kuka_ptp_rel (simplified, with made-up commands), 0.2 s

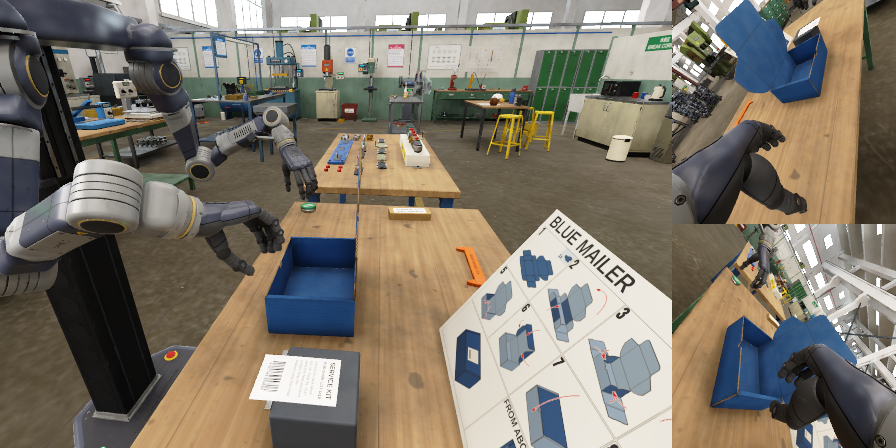R joints 63 30 -42 94 75 -87 -79, 494 -258 984, 41 19 -89, 32 89 33, 35, tips 15 22 124, 21 72 125, 5 72 125, -13 72 122, -27 74 109. L joints 72 26 -58 103 54 -88 -48, 442 254 925, 5 -1 -100, -68 74 -4, 86, tips 15 4 125, 21 -97 126, 4 -97 125, -12 -98 122, -28 -98 106. Torso joints 639. Base. Camera 681 -725 1262, -11 91 -41, 99 11 0

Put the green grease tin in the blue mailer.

R: GRIP(34.6)
L: PTP_REL {A1 3.33, A2 -2.85, A3 1.16, A4 0.66, A5 -4.18, A6 1.06, A7 2.51}
L: GRIP(86.4)
